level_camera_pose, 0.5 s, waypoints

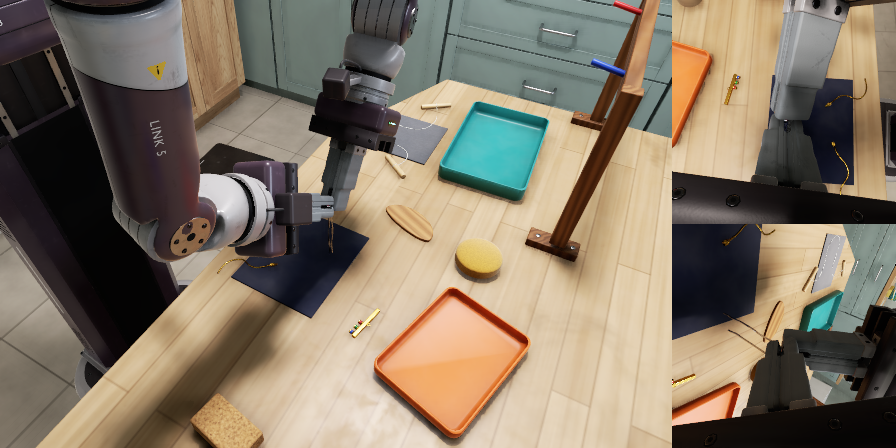R -20 409 422, 53 57 62, -1 -73 68, 3. L -1 417 445, -26 81 -53, -81 11 57, 4. Camera 531, 0 72 69, 100 0 0
R495602356553557562499427568003 L500604361474581447419511557004

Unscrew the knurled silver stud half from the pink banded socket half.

R495602356553557563425498566000 L500605361474581448419511557000
